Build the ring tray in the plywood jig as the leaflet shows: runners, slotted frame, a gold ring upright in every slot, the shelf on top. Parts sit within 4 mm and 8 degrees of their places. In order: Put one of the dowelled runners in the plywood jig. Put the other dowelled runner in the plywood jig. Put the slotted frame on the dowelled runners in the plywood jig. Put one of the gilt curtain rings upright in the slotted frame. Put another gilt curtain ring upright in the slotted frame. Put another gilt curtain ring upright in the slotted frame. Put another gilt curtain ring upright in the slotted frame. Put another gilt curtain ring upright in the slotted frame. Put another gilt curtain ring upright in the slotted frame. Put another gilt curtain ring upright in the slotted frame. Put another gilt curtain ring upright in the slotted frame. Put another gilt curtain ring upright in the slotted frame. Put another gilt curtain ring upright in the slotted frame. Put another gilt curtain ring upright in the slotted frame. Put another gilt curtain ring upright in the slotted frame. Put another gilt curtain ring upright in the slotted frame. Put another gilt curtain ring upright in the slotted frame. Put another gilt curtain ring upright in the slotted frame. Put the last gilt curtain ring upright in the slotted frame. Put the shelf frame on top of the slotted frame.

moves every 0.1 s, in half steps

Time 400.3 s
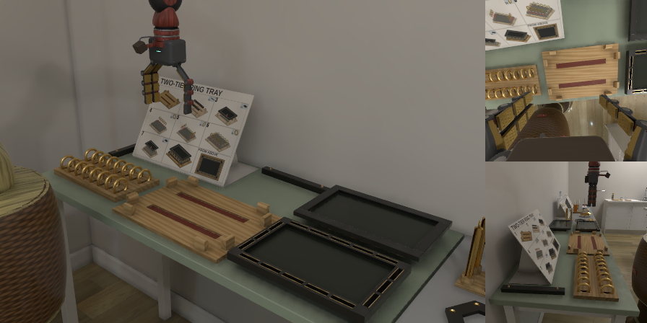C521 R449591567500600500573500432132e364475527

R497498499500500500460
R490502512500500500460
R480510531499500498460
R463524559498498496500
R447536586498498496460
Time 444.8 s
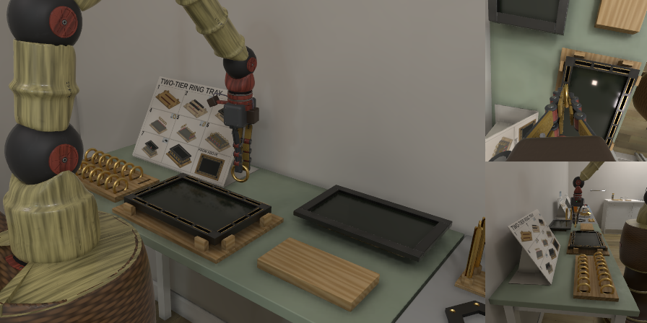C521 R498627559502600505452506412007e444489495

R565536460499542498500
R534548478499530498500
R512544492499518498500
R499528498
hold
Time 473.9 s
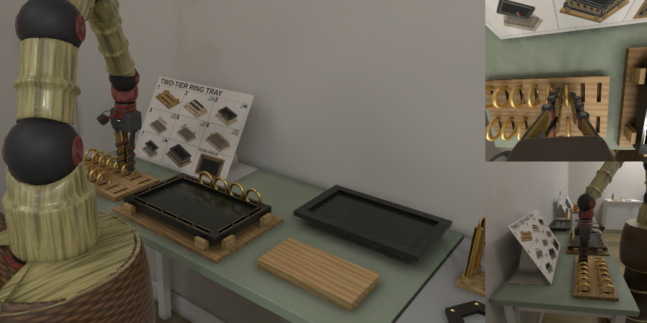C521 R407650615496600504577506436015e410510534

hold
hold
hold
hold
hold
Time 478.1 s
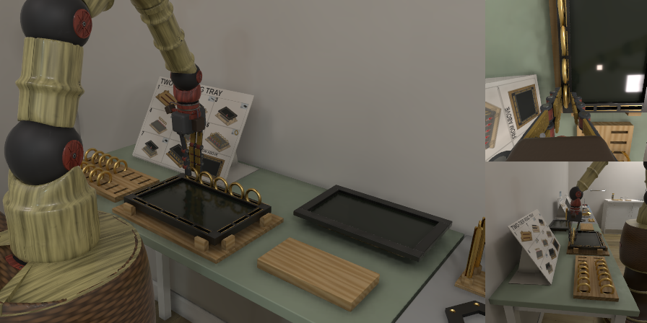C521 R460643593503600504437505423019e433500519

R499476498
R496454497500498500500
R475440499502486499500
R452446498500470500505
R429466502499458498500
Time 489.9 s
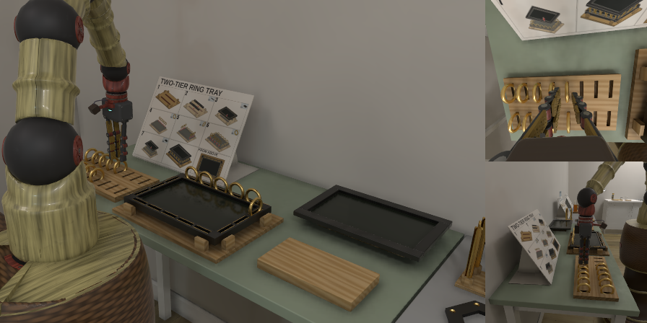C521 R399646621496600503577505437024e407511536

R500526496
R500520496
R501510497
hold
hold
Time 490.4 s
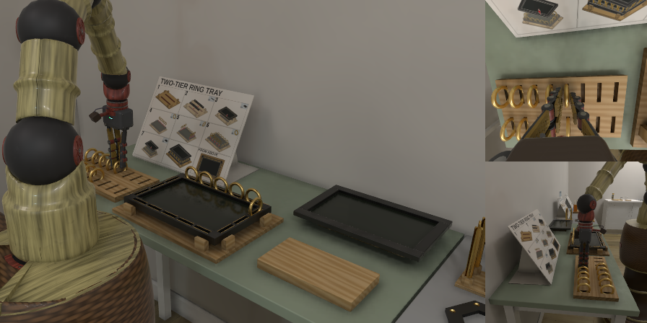C521 R399651621496600503577505437016e407514538

R501494497500500500484
hold
hold
hold
hold
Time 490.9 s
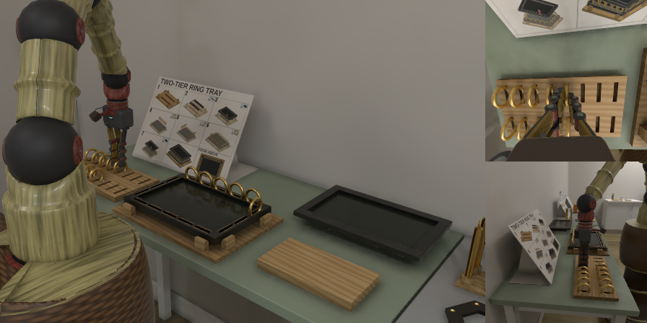C521 R399650621496600503577505437007e407514538

hold
hold
hold
R500472496
R500444496
R504402494
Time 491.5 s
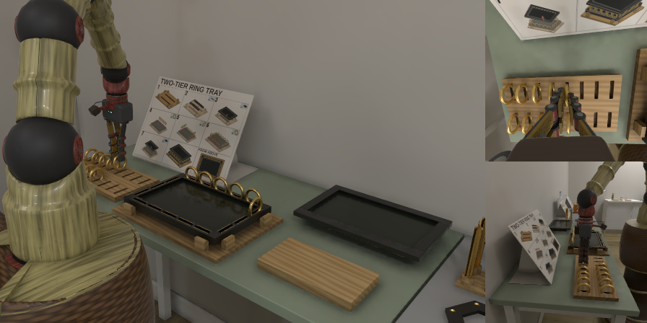C521 R399644621496600503577505437007e407511535

R511386486500500500500
R541402461
R573440431
R594474411
R598488407
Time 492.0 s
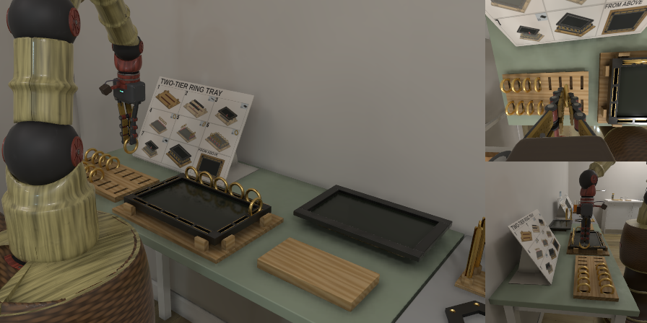C521 R415627607495600504577506437007e413496520

R599498404
R598498407
R599498404
R599496404
R601498403
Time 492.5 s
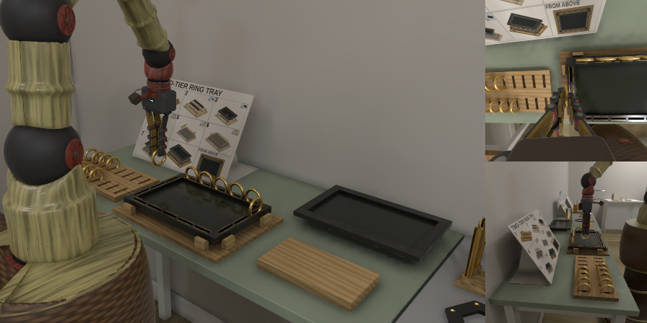C521 R440627584495600504577507437007e423489505

R600498406
R600498406
R599498404
R599498404
R599498404
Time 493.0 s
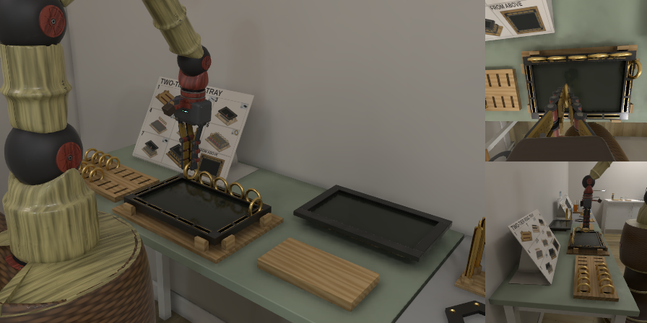C521 R465627560495600504577507437007e431485492

R602496405
R601498403
R601498403
R596502406
R583516421
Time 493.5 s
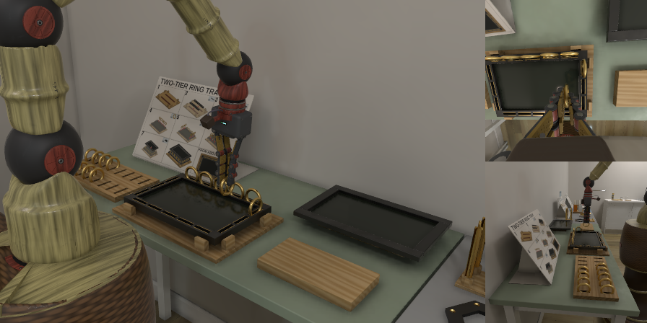C521 R490627537495600505577507437007e439484483

R565534438
R537548463
R513548486
R499530498
R497510499
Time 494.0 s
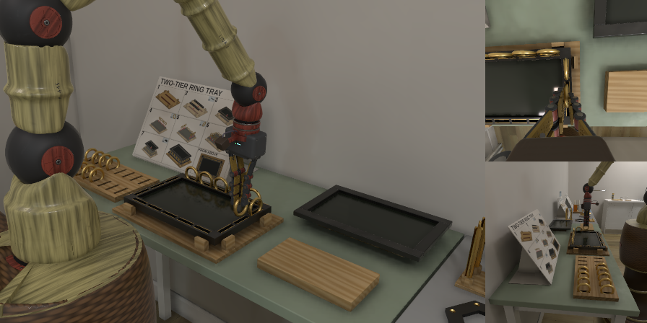C521 R497637531496600503577506437007e447488484

hold
hold
R502512499
R503526501
R500532500
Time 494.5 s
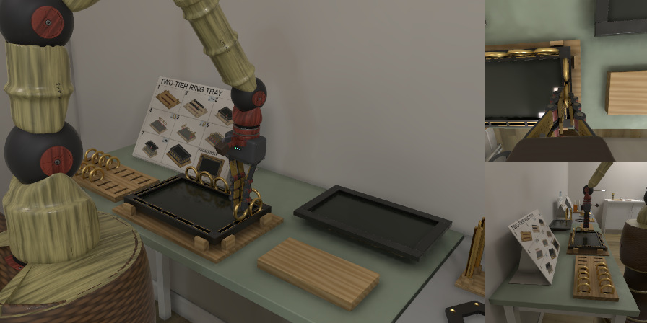C521 R497641531495600503577506437007e449490486

R500524500502500499512
R498512496
hold
R498498496
hold
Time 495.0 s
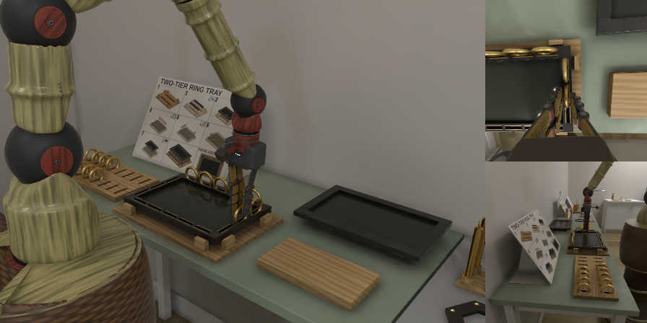C521 R497643531496600504577506437019e450491487

hold
hold
hold
R499472498
R494448501
R471438517
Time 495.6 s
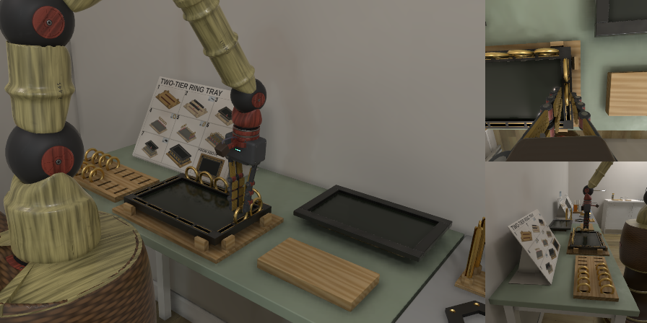C521 R497639531496600504577506437019e447489485

R439450538500500500505
R410470557
R393490568
R387498574
R386500572
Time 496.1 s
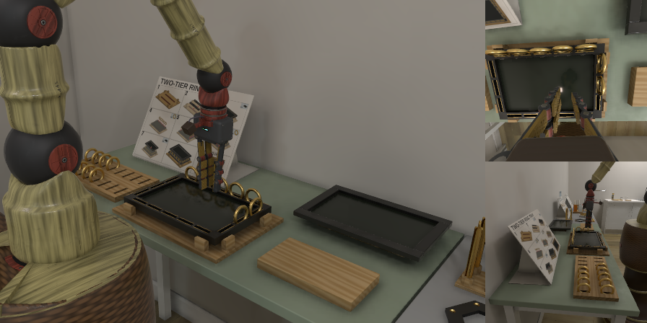C521 R475633546497600503577504437024e435485487

R388500571
R387500569
R388500571
R388500571
R388498571
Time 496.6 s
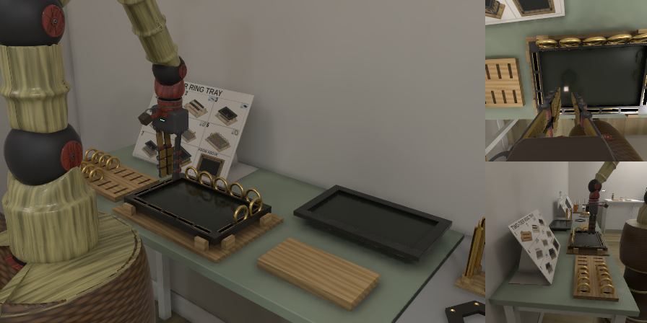C521 R446633564497600503577504437024e425486496

R387498574
R387498574
R386500572
R388500571
R388500571
